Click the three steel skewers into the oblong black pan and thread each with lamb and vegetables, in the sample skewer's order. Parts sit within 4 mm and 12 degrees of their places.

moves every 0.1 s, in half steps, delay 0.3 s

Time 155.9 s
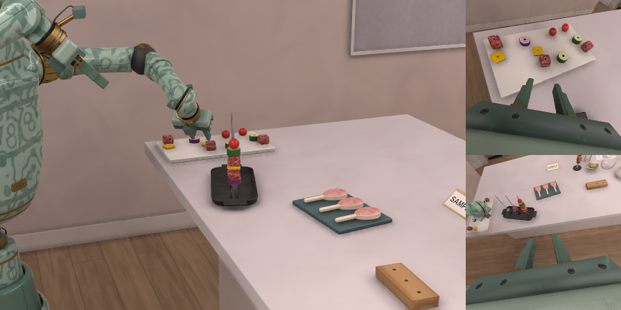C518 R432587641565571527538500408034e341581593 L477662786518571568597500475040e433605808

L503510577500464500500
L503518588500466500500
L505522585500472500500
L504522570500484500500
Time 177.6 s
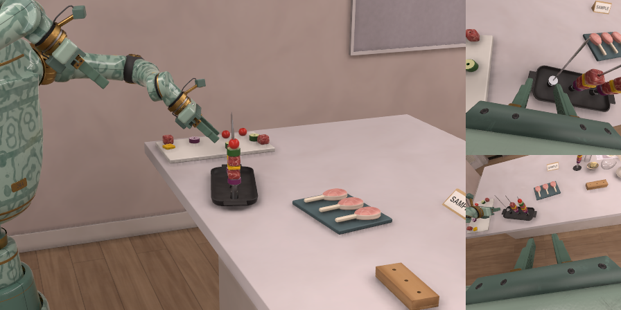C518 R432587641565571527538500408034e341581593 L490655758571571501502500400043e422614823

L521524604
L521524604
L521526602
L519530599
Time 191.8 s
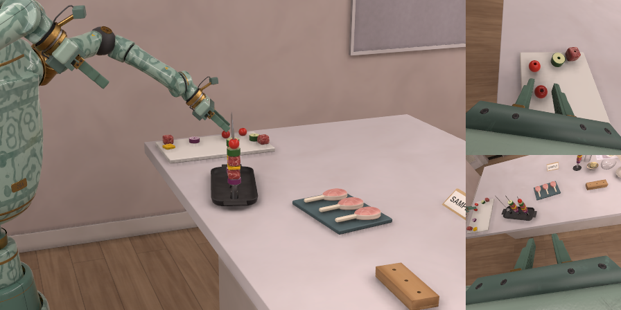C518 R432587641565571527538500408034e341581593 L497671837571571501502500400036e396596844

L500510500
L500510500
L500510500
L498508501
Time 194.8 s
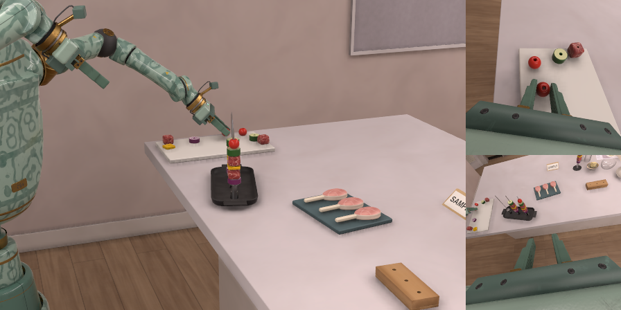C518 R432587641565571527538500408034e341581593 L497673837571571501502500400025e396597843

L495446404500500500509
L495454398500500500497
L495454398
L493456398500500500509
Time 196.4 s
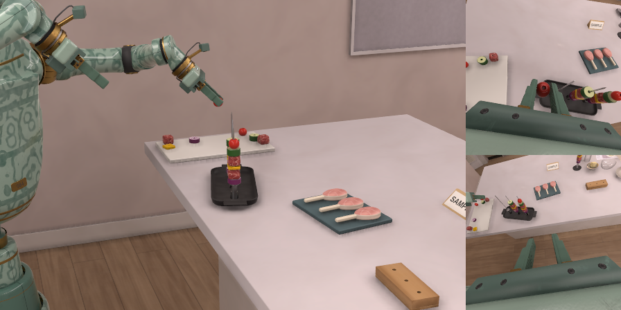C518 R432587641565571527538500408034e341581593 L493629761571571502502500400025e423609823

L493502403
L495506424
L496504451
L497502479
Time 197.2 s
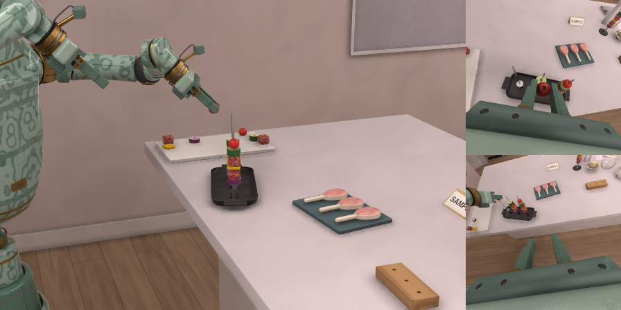C518 R432587641565571527538500408034e341581593 L491625727571571502503500400025e438610792

L533500501
L549502503
L553504501
L542508501
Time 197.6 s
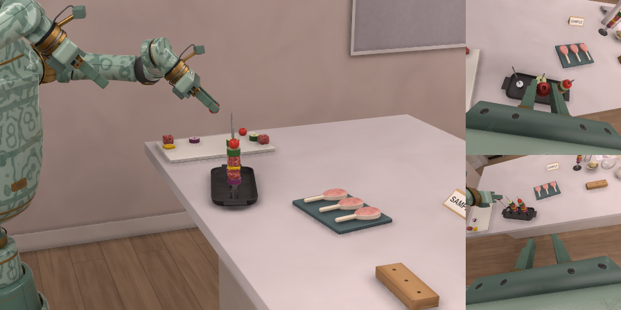C518 R432587641565571527538500408034e341581593 L492625727571571502502500400025e438610792

L525510502
L512514501
L504520500
L500532500
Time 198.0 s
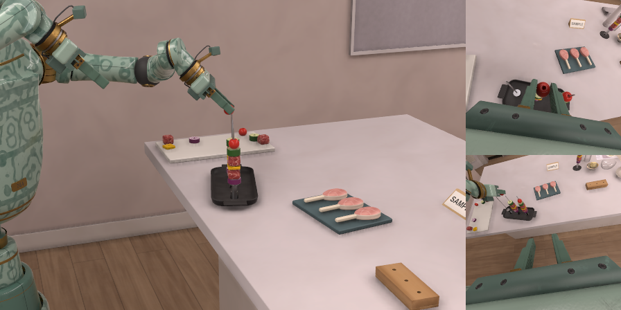C518 R432587641565571527538500408034e341581593 L502626727571571502502500400025e439611790

L498546501
L498556501
L500556500
L500544500
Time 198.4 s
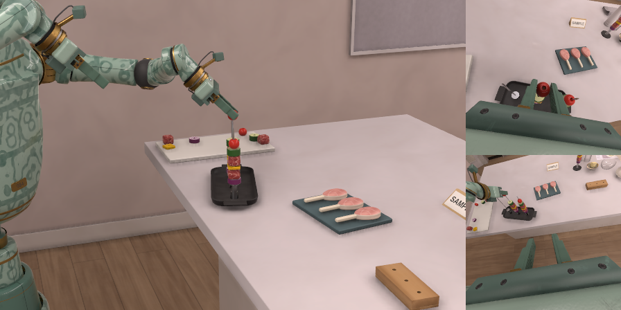C518 R432587641565571527538500408034e341581593 L504631727571570502502500400025e438613790

L498522501
hold
hold
hold
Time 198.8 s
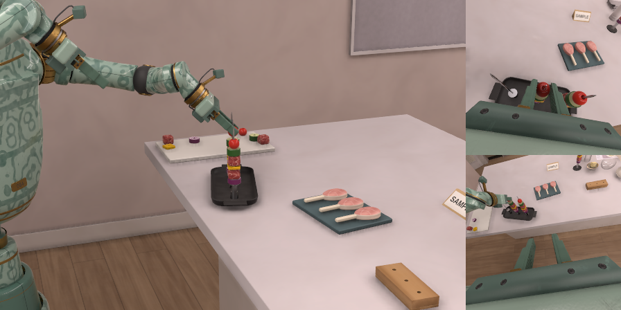C518 R432587641565571527538500408034e341581593 L504642727571570502502500400025e437618791

L500498500500500500518
hold
hold
hold
L487494501
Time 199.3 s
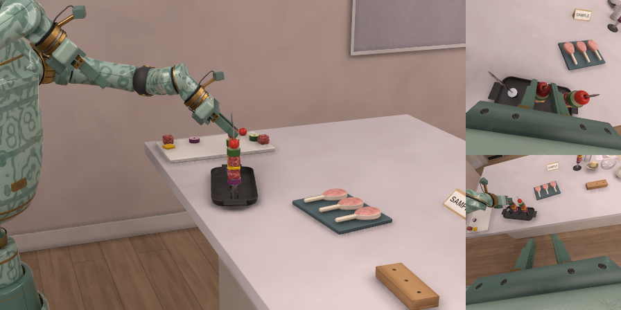C518 R432587641565571527538500408034e341581593 L504643727571570502502500400034e437618791

L465484500
L444478511
L426478530
L432490558
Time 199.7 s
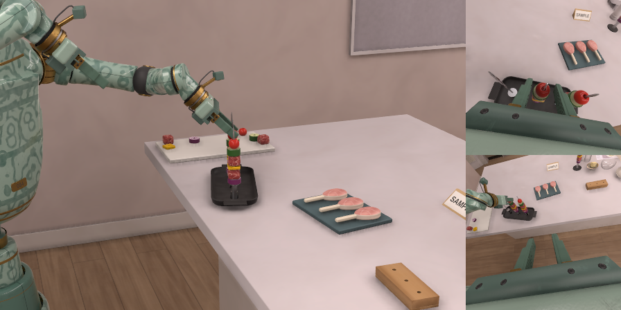C518 R432587641565571527538500408034e341581593 L503643727571571502502500400043e437618791

L454512585
L473526603
L480532609
L480532609
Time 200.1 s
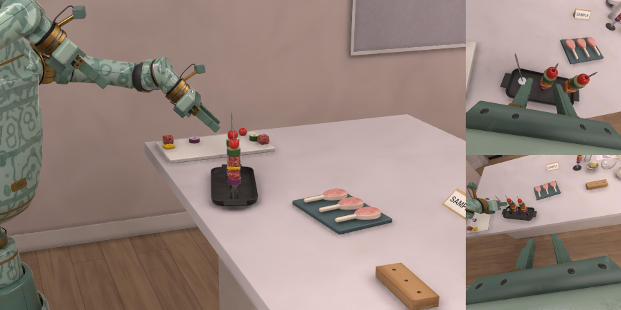C518 R432587641565571527538500408034e341581593 L489639733571570501502500400043e434617801

L479532607
L481530606
L482532608
L479532607
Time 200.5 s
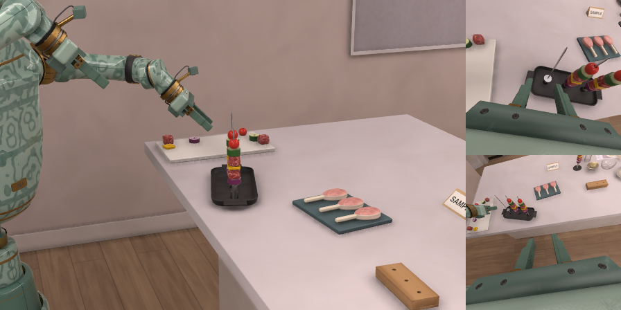C518 R432587641565571527538500408034e341581593 L484645755571570501502500400043e422614822

L478530605
L481530606
L481532606500500500500e427444532
L479532607
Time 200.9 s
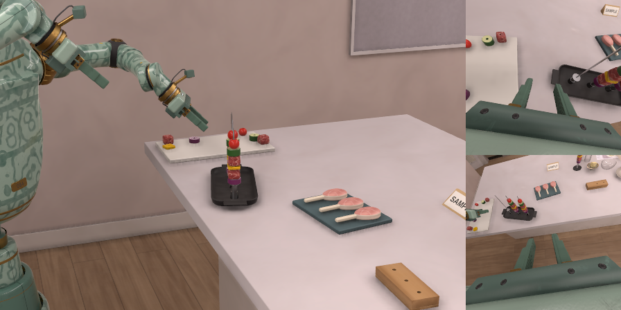C518 R432587641565571527538500408034e341581593 L480652778571571501502500400043e405604839

L478530605
L480532605
L481536602
L483536590
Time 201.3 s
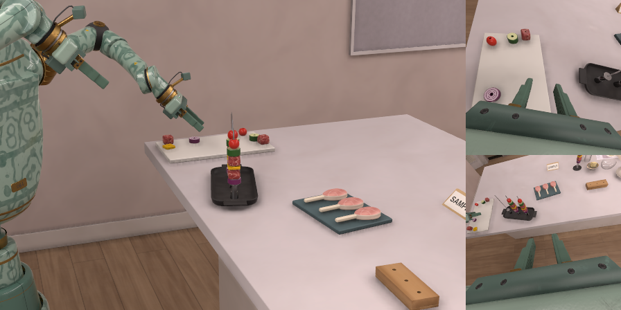C518 R432587641565571527538500408034e341581593 L476659800571571501502500400043e390591846

L486530572
L490520546
L495508519
hold
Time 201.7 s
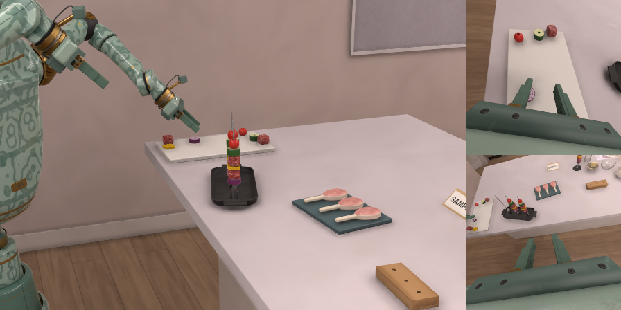C518 R432587641565571527538500408034e341581593 L472666821571571501502500400043e381585847

hold
hold
L499500498
L499504498
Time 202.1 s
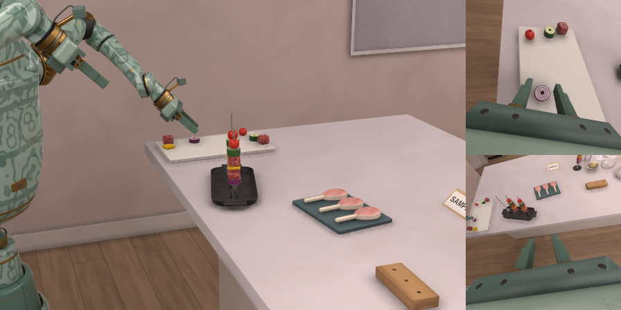C518 R432587641565571527538500408034e341581593 L471669827571571501502500400043e380584847

L498508496
L498510496
L498510496
L499510498
L500510500
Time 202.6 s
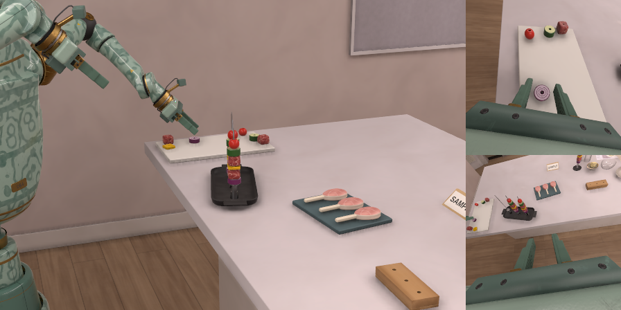C518 R432587641565571527538500408034e341581593 L471670827571571501502500400043e380585847

L500510500
L500510500
L500508500
L498510501
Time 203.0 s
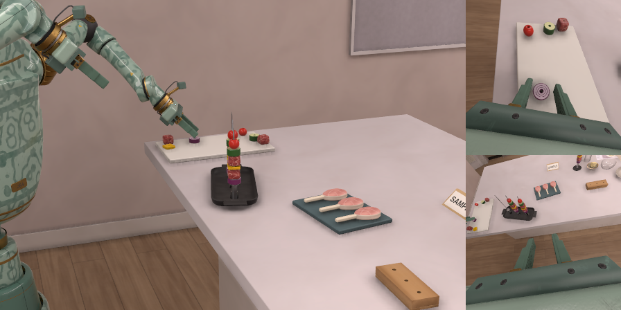C518 R432587641565571527538500408034e341581593 L471672827571571501502500400043e381587848

L498510501
L500510500
L500510500
L498508501
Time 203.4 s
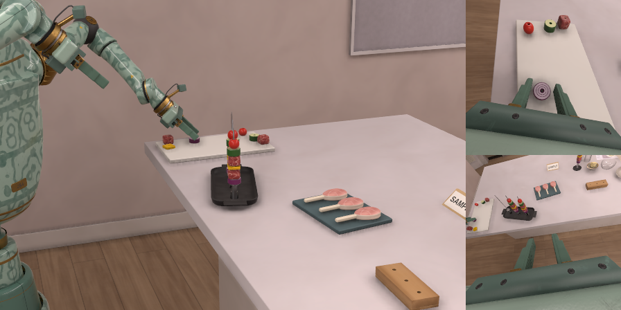C518 R432587641565571527538500408034e341581593 L471674827570571501502500400043e382588848

L498504501
hold
L500500500
hold
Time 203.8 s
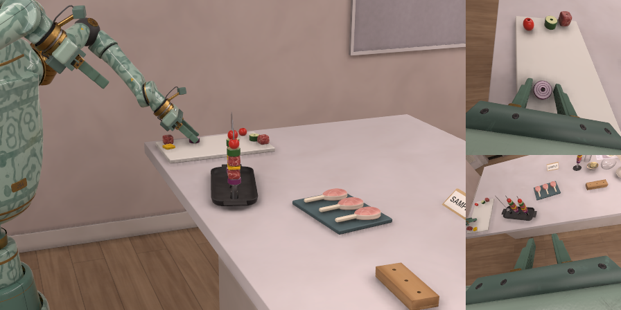C518 R432587641565571527538500408034e341581593 L471677827571571501502500400043e383589848

L500500500502500499497
L500500500502500499496
L500498500500500500500
L498498501500500500497
hold
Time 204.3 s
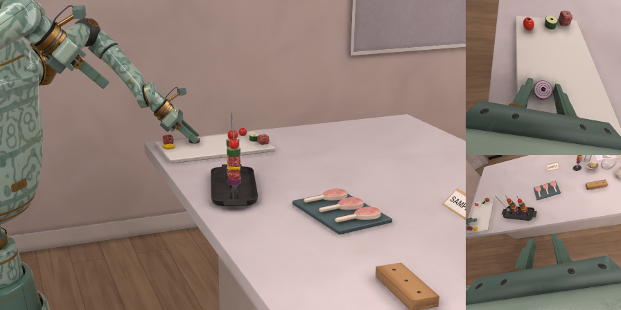C518 R432587641565571527538500408034e341581593 L471677827571571502502500400039e383590848

L499500498500500500497
hold
L500500500
L500496500
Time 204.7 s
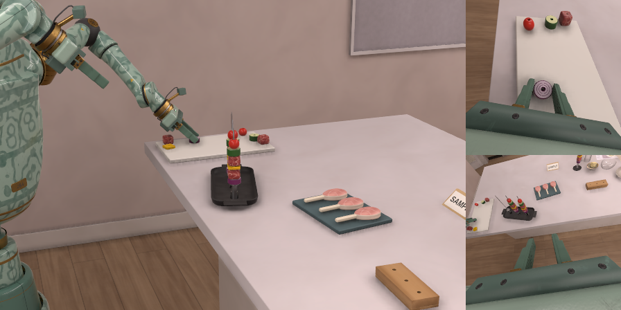C518 R432587641565571527538500408034e341581593 L471677827571571502502501400035e383590848

L499476498e487492501
L500452496
L502426484
L506410469
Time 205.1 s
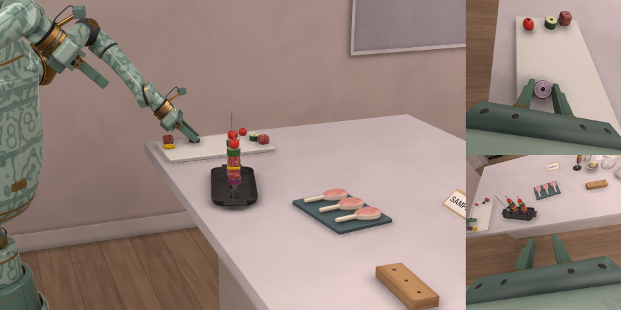C518 R432587641565571527538500408034e341581593 L471676827571571502502500400034e383590848

L513416444
L518430422498500501500
L520440411e527510497
L521444408
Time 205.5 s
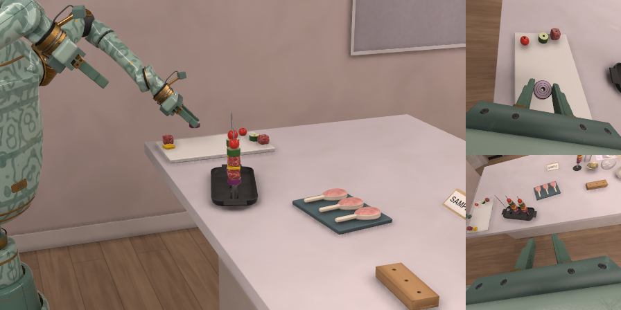C518 R432587641566571527538500408034e341581593 L472660822571571502502501400034e379582847

L523444407
L521444408
L521444408
L522446410
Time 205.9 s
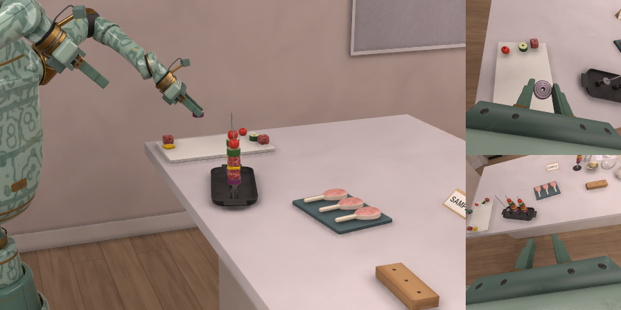C518 R432587641565571527538500408034e341581593 L476648803570571502502500400034e385582846

L522446410
L524446409
L525452406500500500500e600586419
L523460403
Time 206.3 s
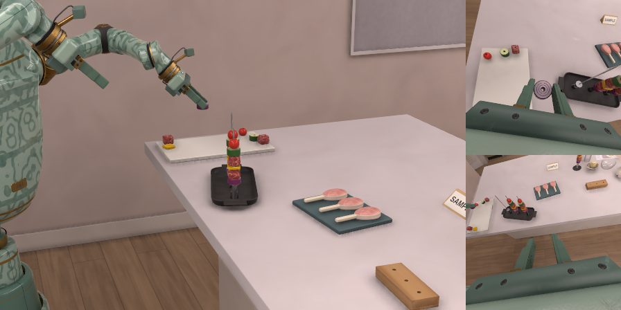C518 R432587641565571527538500408034e341581593 L481636783570571502502500400034e398594842

L523470398
L522480401
L519490418
L513498440
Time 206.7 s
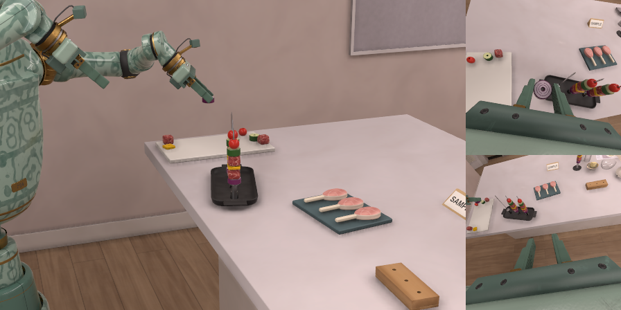C518 R432587641565571527538500408034e341581593 L486627763570571501502500400034e418612827

L507502466
hold
hold
hold
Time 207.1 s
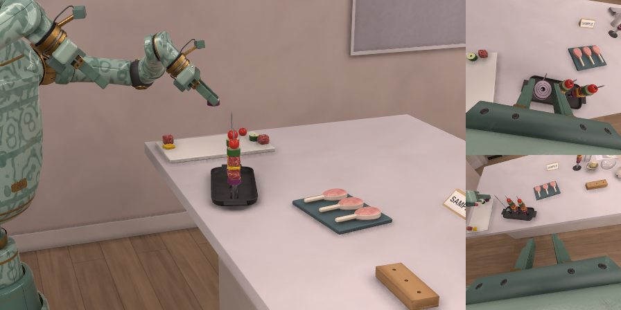C518 R432587641565571527538500408034e341581593 L490625747570571502502500400034e431617809

hold
hold
L499500503
hold
hold
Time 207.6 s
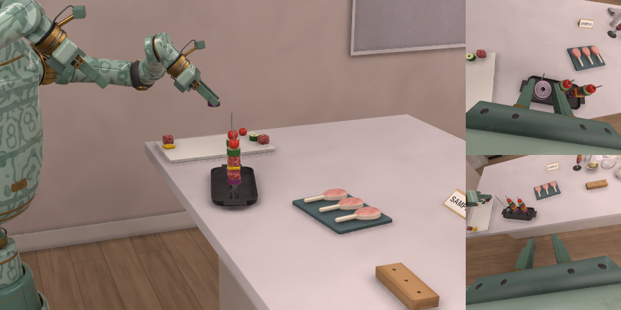C518 R432587641565571527538500408034e341581593 L490625747571571502502500400034e431617808

hold
L522500501
L544500500
L550502500
L546504502
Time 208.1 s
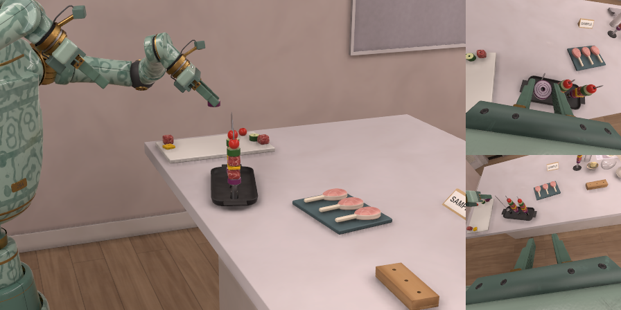C518 R432587641565571527538500408034e341581593 L490625747571571502502500400034e431617808

L533508501
L517512499
L506516499
L503524501
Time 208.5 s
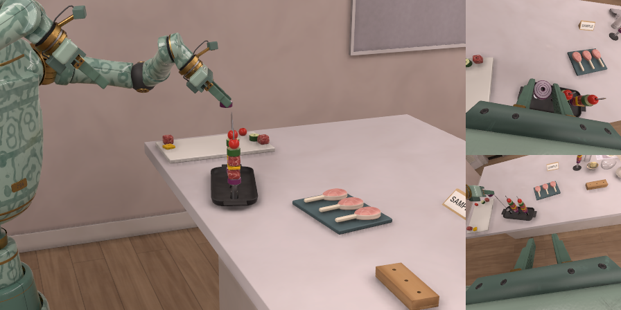C518 R432587641565571527538500408034e341581593 L500626747570571502502500400034e433618804

L500540500
L498560501
L498582501
L501600502
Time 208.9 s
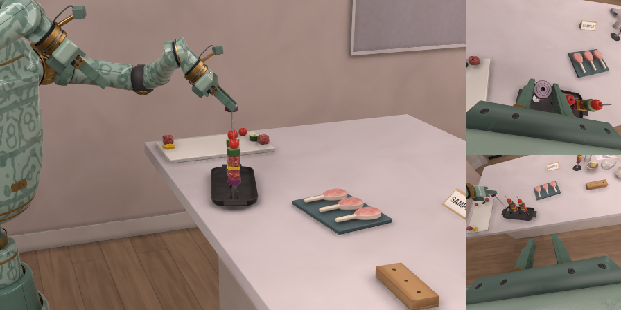C518 R432587641565571527538500408034e341581593 L503630747571571502502500400034e432620804

L501606502
L498602501
L498590501500500500497
L498570501500500500496
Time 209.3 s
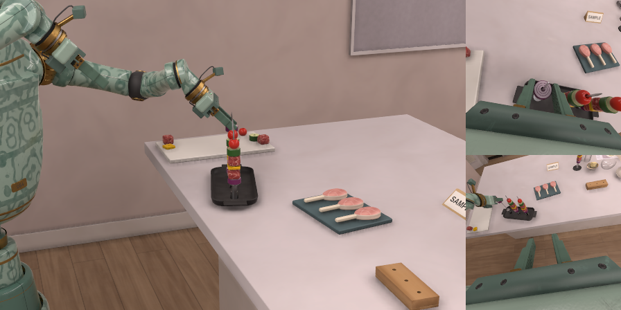C518 R432587641565571527538500408034e341581593 L503647747571571501502500400034e429626806

L498538501
hold
hold
L498498501500500500496
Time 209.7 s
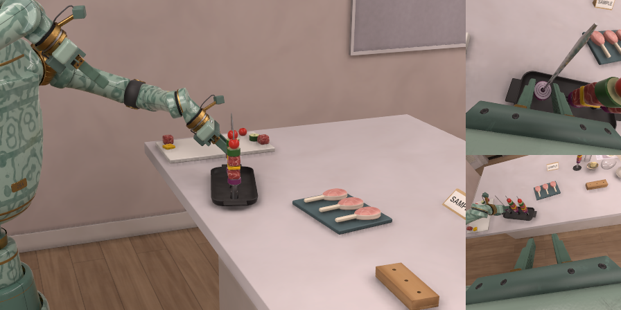C518 R432587641565571527538500408034e341581593 L503666747571571501502500400032e426633807

L498498501500500500509
hold
hold
L498498501500500500511
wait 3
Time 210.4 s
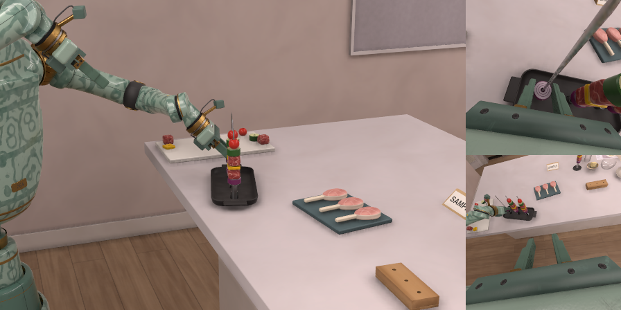C518 R432587641565571527538500408034e341581593 L503667747571571501502500400032e425633807

L489492500
L472482501
L450470506
L429460513500498500500
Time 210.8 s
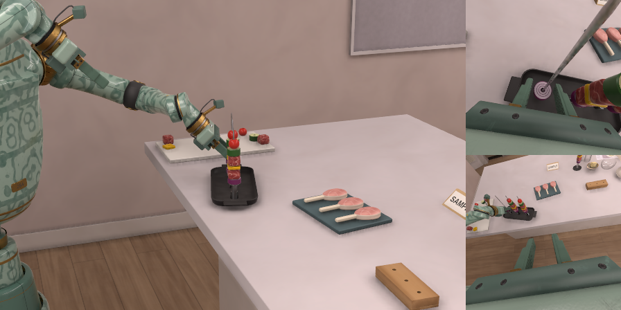C518 R432587641565571527538500408034e341581593 L502667747571571501502500400043e425633807

L424466535502494499500
L432484565502488499500
L442498587501486502500
L448504597501486502500
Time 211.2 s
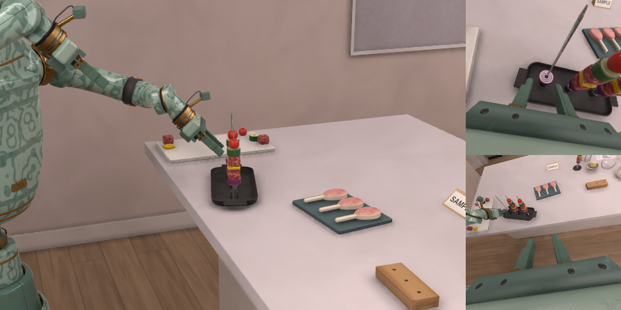C518 R432587641565571527538500408034e341581593 L491661749571570502503499400043e423631812

L449508599500484500500
L451508598500484500500
L451508598500484500500
L452508600500484500500
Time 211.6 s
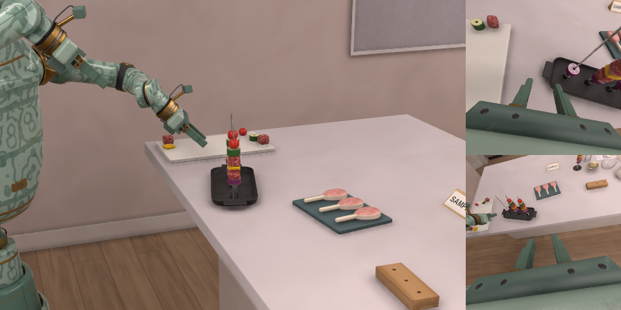C518 R432587641565571527538500408034e341581593 L479660767570570509512500401043e415623827

L451508598501486502500
L450506596501486502500
L450506596500484500500
L451508598500484500500
